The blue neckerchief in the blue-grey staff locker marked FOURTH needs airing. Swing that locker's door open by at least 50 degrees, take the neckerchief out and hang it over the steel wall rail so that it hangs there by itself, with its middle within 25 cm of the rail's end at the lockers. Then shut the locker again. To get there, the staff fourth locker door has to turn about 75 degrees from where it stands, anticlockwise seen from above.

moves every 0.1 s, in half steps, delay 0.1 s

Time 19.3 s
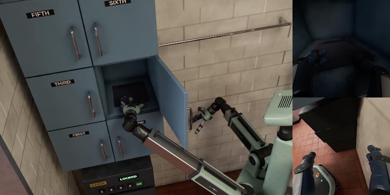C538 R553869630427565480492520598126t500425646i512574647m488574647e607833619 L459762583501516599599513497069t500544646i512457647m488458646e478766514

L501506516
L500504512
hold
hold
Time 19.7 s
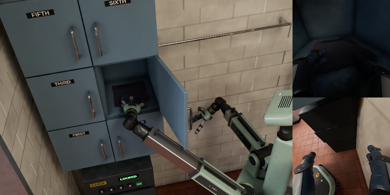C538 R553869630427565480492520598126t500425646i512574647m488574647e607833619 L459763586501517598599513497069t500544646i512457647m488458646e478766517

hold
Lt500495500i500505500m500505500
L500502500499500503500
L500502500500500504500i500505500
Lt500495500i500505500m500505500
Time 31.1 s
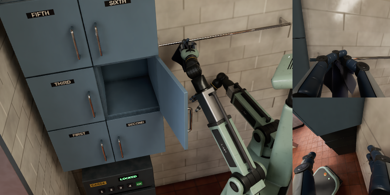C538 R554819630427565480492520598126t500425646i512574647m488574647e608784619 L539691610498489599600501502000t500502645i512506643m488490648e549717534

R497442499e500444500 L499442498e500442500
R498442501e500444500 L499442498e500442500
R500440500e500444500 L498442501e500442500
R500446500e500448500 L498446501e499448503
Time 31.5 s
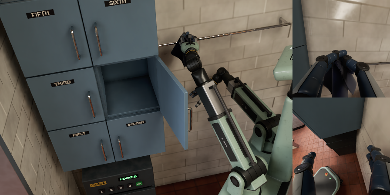C538 R553809630427565480492520598126t500425646i512574647m488574647e607774619 L539682609498489599600501502000t500502645i512506643m488490648e549707534

R499454498e502454499 L500454500e500454500
R499462498e500462500 L499462498e502462499
R499474498 L499474498
R500484500 L499486498
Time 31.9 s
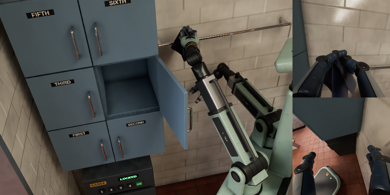C538 R553801630427565480492520598126t500425646i512574647m488574647e607766619 L539674610498489599600501502000t500502645i512506643m488490648e550699534

hold
hold
hold
hold
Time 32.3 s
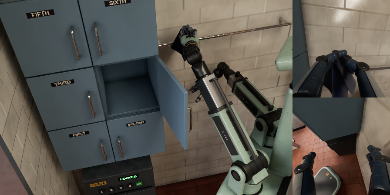C538 R553800630427565480492520598126t500425646i512574647m488574647e608764619 L539673609498489599600501502000t500502645i512506643m488490648e550697534

R499498498
hold
hold
hold
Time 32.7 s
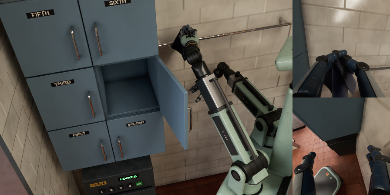C538 R553800630427565480492520598126t500425646i512574647m488574647e608764619 L539673609498489599600501502000t500502645i512506643m488490648e550697534

hold
hold
hold
hold
R508478497501502502500t500504500i500496500m500496500 L496484517497496499500
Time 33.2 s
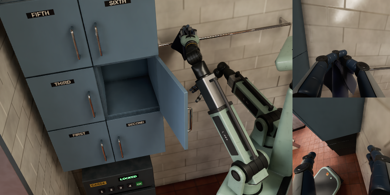C538 R553800630427565480492520598126t500425646i512574647m488574647e607764619 L539673609498489599600501502000t500502645i512506643m488490648e550697534

R517456497504502502500t500512500i500488500m500488500 L493472538494492499500
R527432495505504504500 L489456558492488498500
R533418496508504505500t500510499i500489499m500489499 L488450571489486497500
R536410494509506506500t500507499i500490499m500490499 L486448579489484497500
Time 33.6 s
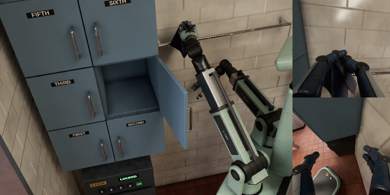C538 R556793630426564483493518598109t500436646i512562647m488562647e610760618 L538669616493493600600500507000t500502645i512506643m488490648e550692539

R536406494509506506500t500506500i500489500m500489500 L487450586489484497500
R537406491509506506500t500506500i500488500m500488500 L485462589490486499500
R538406493508506505500t500506500i500487500m500487500 L484474592492490498500
R537406491509504506500t500507500i500488500m500488500 L483494591492494498500
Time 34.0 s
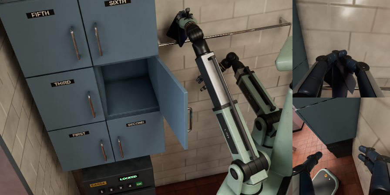C538 R563777629423563489497513599089t500443646i512550647m488550647e616749614 L535661631485500599599500515000t500502645i512506643m488490648e552680553

R538406493509504506500t500508500i500495500m500495500 L485512582492496498500
R537408491509504506500t500509500i500495500m500495500 L486536565490498499500
R537408491507506507500t500509500i500496500m500496500 L491556546490498499500
R536406489507506507500t500509500 L494572528489500497500
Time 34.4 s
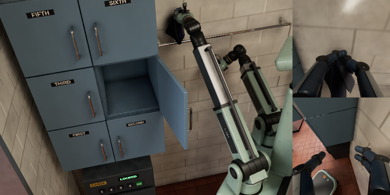C538 R570761628421561495499508600071t500453646i512541647m488541647e623738610 L533664645482505598598500518000t500502645i512506643m488490648e551677567

R539406490507506507500t500501500i500496500m500496500 L497578514489500497500
R538406488509504506500t500511499i500489499m500489499 L497582507489500497500
R538406488509504506500t500504500i500497500m500497500 L498582501489500497500
R536406489509504506500t500514498i500492499m500492499 L500582496490502499500
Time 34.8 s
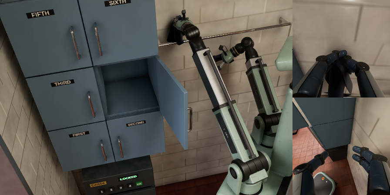C538 R576745627418557500503503600056t500461645i512534646m488534646e629727607 L532678648482512598598500518000t500501645i512506643m488490648e550685570

R536406489507504507500t500498500i500505500m500505500 L500578488492502498500
R534406491508502509500 L502568473
R532406492506500510500 L505556459
R529406494506496513500 L508538448
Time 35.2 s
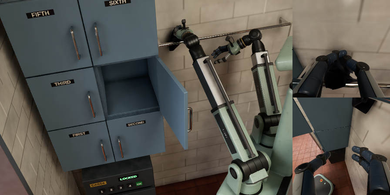C538 R583729625416554505505498600056t500463645i512536646m488536646e635715604 L533691645483516597599500517000t500501645i512506643m488490648e550695568

R525404499503490517500 L509526443503500501500
R515402502502482518500 L507522444506500501500
R504402507500478519500 L507526446510500501500
R491406520501478516500 L505536455511500503500
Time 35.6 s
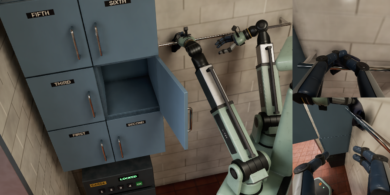C538 R587713625411546500499496600059t500461645i512537646m488537646e640704606 L534697636483514598599500517000t500501645i512506643m488490648e552702559

R481412533502482511500 L505546462513500502500
R471422551505488504500 L504554472514500503500
R465434562505494497500 L502558480515500502500
R463456565507500489500 L500554488515500502500
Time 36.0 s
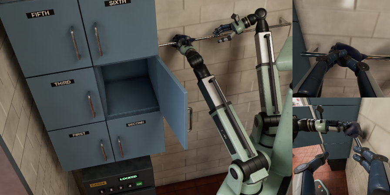C538 R584698631409541492489494599059t500461645i512537646m488537646e640693617 L535704630483506598599500517000t500501645i512506643m488490648e554713552

R464476563507504484500 L499550494514500500500
R467494553507508481500 L499542498513500502500
R473502543508508483500 L497532499
R484502527 L498520501506500501500
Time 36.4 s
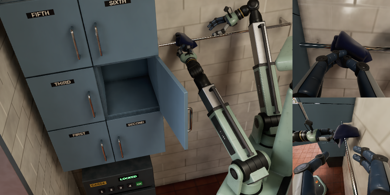C538 R578695641413550495490492599059t500461645i512537646m488537646e633683626 L535713629483497599599499517000t500501645i512506643m488490648e555726549

R491500512503504493500
hold
L499498498
hold
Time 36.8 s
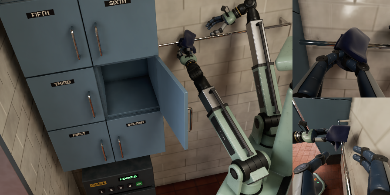C538 R577695644415553498492490599059t500461645i512537646m488537646e630681628 L535715629483496598599500517000t500501645i512506643m488490648e555729549

hold
L499498498
R498498497
L498496497
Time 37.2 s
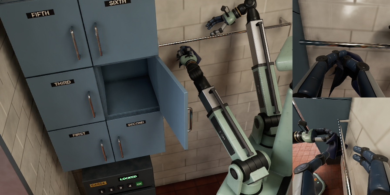C538 R576695644415553498492490599059t500461645i512537646m488537646e630681628 L535715629483496598599500517000t500501645i512506643m488490648e555729549

hold
hold
hold
hold
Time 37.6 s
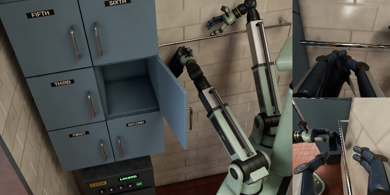C538 R576695644415553498492490599059t500461645i512537646m488537646e630681628 L535714629483496598599500517000t500501645i512506643m488490648e555729549

hold
hold
hold
hold
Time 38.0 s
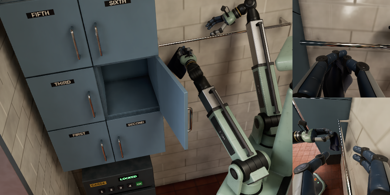C538 R576695644415553498492490599059t500461645i512537646m488537646e630681628 L535714629483496598599500517000t500501645i512506643m488490648e555729549

hold
hold
hold
hold
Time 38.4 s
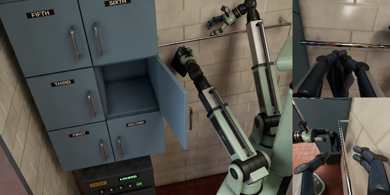C538 R576695644415553498492490599059t500461645i512537646m488537646e630681628 L535714629483496598599500517000t500501645i512506643m488490648e555729549

hold
hold
hold
hold
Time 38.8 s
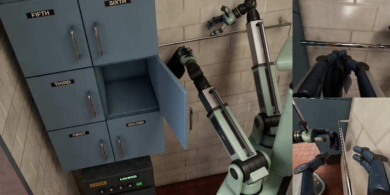C538 R576695644415553498492490599059t500461645i512537646m488537646e630681628 L535714629483496598599500517000t500501645i512506643m488490648e555729549

hold
hold
hold
hold
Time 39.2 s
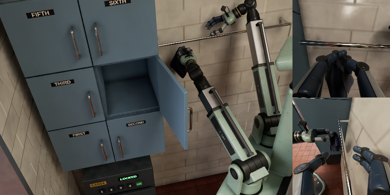C538 R576695644415553498492490599059t500461645i512537646m488537646e630681628 L535714629483496598599500517000t500501645i512506643m488490648e555729549

hold
hold
hold
hold
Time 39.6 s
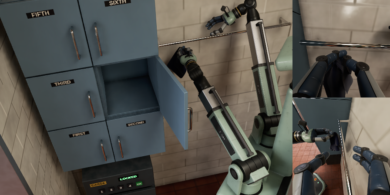C538 R576695644415553498492490599059t500461645i512537646m488537646e630681628 L535714629483496598599500517000t500501645i512506643m488490648e555729549

hold
hold
hold
hold
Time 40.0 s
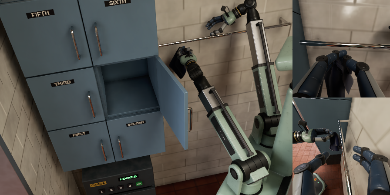C538 R576695644415553498492490599059t500461645i512537646m488537646e630681628 L535714629483496598599500517000t500501645i512506643m488490648e555729549

hold
hold
hold
hold
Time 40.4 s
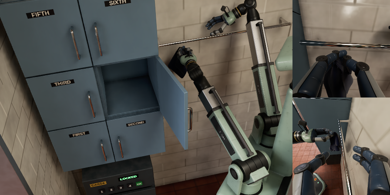C538 R576695644415553498492490599059t500461645i512537646m488537646e630681628 L535714629483496598599500517000t500501645i512506643m488490648e555729549

hold
hold
hold
hold
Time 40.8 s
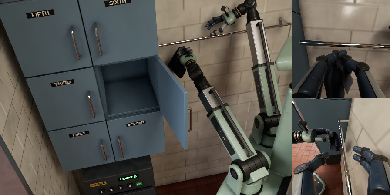C538 R576695644415553498492490599059t500461645i512537646m488537646e630681628 L535714629483496598599500517000t500501645i512506643m488490648e555729549

hold
hold
hold
hold
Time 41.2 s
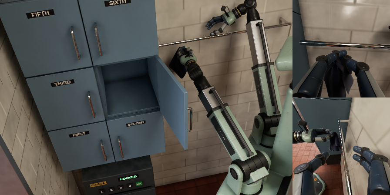C538 R576695644415553498492490599059t500461645i512537646m488537646e630681628 L535714629483496598599500517000t500501645i512506643m488490648e555729549

hold
hold
hold
hold
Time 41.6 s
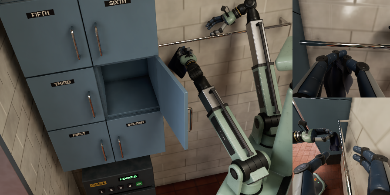C538 R576695644415553498492490599059t500461645i512537646m488537646e630681628 L535714629483496598599500517000t500501645i512506643m488490648e555729549

hold
hold
hold
hold
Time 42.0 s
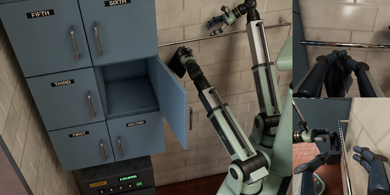C538 R576695644415553498492490599059t500461645i512537646m488537646e630681628 L535714629483496598599500517000t500501645i512506643m488490648e555729549

hold
hold
hold
hold
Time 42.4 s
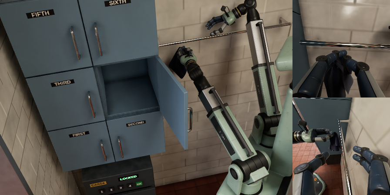C538 R576695644415553498492490599059t500461645i512537646m488537646e630681628 L535714629483496598599500517000t500501645i512506643m488490648e555729549

hold
hold
hold
hold
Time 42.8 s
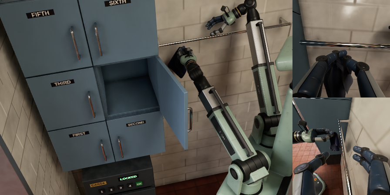C538 R576695644415553498492490599059t500461645i512537646m488537646e630681628 L535714629483496598599500517000t500501645i512506643m488490648e555729549

hold
hold
hold
hold
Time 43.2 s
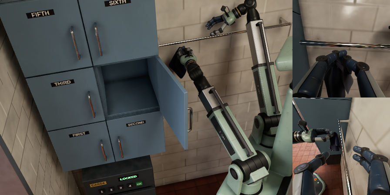C538 R576695644415553498492490599059t500461645i512537646m488537646e630681628 L535714629483496598599500517000t500501645i512506643m488490648e555729549

hold
hold
hold
hold
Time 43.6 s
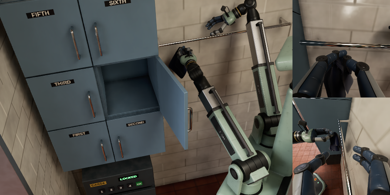C538 R576695644415553498492490599059t500461645i512537646m488537646e630681628 L535714629483496598599500517000t500501645i512506643m488490648e555729549

hold
hold
hold
hold
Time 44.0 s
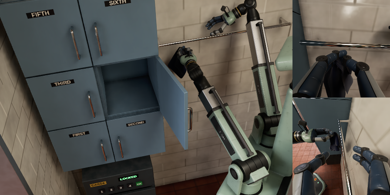C538 R576695644415553498492490599059t500461645i512537646m488537646e630681628 L535714629483496598599500517000t500501645i512506643m488490648e555729549

hold
hold
R499496498e500498500 Le500498500
R499486498e500490500 L499488498e501488502
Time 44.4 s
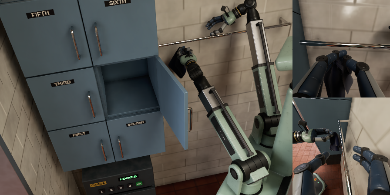C538 R576695644415553498492490599059t500461645i512537646m488537646e630681628 L535714629483496598599500517000t500501645i512506643m488490648e555729549

R499470498e500474500 L499472498e501472502
R499456498e500458500 L499454498e500456500
R499446498e500448500 L499446498e500448500
R499448498e499450498 L499448498e501448502
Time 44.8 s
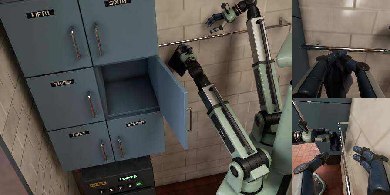C538 R576690644415553498492490599059t500461645i512537646m488537646e630677628 L535709629483496598599500517000t500501645i512506643m488490648e555725549

R497462499e499464498 L499462498e501462502
hold
hold
hold
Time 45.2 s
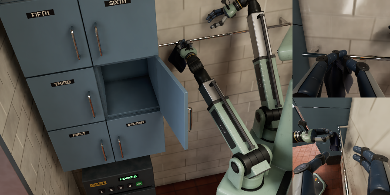C538 R576684644415553498492490599059t500461645i512537646m488537646e630670628 L535704629483496598599500517000t500501645i512506643m488490648e555718549

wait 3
R499498498
hold
hold
L498484501
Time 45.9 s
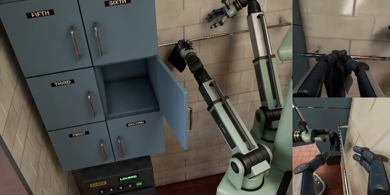C538 R576684644415553498492490599059t500461645i512537646m488537646e630670628 L535703629483496598599500517000t500501645i512506643m488490648e555718549

L498460501503500501500
L498430501506500501500
L499406503507500503500
L498392508508500502500
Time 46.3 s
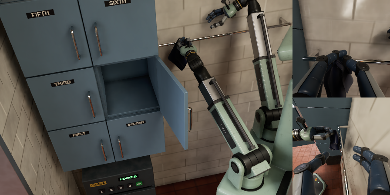C538 R576684644415553498492490599059t500461645i512537646m488537646e630670628 L535698629483495598599500517000t500501645i512506643m488490648e554714549

L496388517508500502500
L495390526511500503500
L493390535513500502500
L492396540513500502500
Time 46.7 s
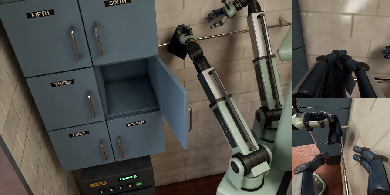C538 R576684644415553498492490599059t500461645i512537646m488537646e630670628 L535680632483490598599500517000t500501645i512506643m488490648e553700553

L491400543513500502500
L491412546511500503500
L491424546511500503500
L489438547508500502500
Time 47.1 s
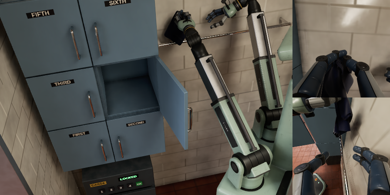C538 R576684644415553498492490599059t500461645i512537646m488537646e630670628 L534663639484483597599500517000t500501645i512506643m488490648e552688561

L490452549507500500500
L490462549
L490474549
L492486540
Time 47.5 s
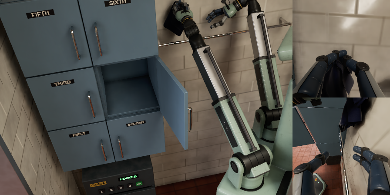C538 R576684644415553498492490599059t500461645i512537646m488537646e630670628 L532654648484479596599500517000t500501645i512506643m488490648e550681570

L493496530
L496512517497500499500
L497530507492500498500
L497552499485500498500
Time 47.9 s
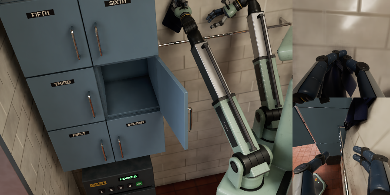C538 R576684644415553498492490599059t500461645i512537646m488537646e630670628 L531653654484479596599500517000t500501645i512506643m488490648e549680576

L498568497479500497500
L497578495477500498500
L499582494476500496500
L499582494476500496500
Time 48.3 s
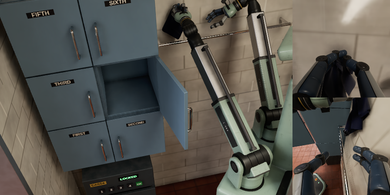C538 R576684644415553498492490599059t500461645i512537646m488537646e630670628 L531663654483489598599500517000t500501645i512506643m488490648e549684575

L500582493476500496500
L500580486476500496500
L503576475478500495500
L505566459481500496500
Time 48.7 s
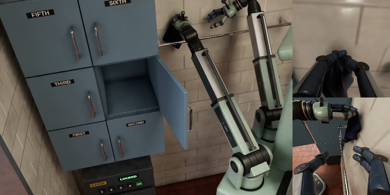C538 R576684644415553498492490599059t500461645i512537646m488537646e630670628 L531678653483503599599500517000t500501645i512506643m488490648e549690573

R499500498 L507556446483500496500
R497504499 L510546440487500498500
R497506499502500499500 L509536438490500499500
R494510499501502497500 L510528440
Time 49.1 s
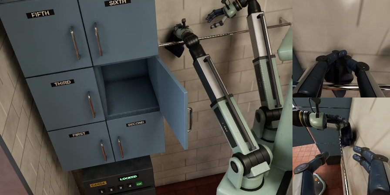C538 R576685644415553498492490599059t500461645i512537646m488537646e630670628 L533689645483513598599500517000t500501645i512506643m488490648e551695566

R494512499 L508524441
R493514500501502497500 L507526444497500499500
R494516501502502496500 L507530446
R494518501 L506538454497500499500
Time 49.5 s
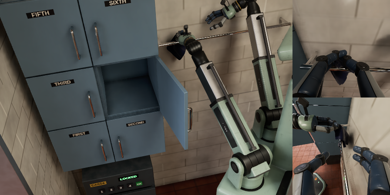C538 R576687644416554499493490599059t500461645i512537646m488537646e629672627 L534694635483516597599500517000t500501645i512506643m488490648e553699557

R494518501502502496500 L505544459
R494518501502500496500 L504552469
R494518501502502496500 L503556475
R494518501502502496500 L501560483
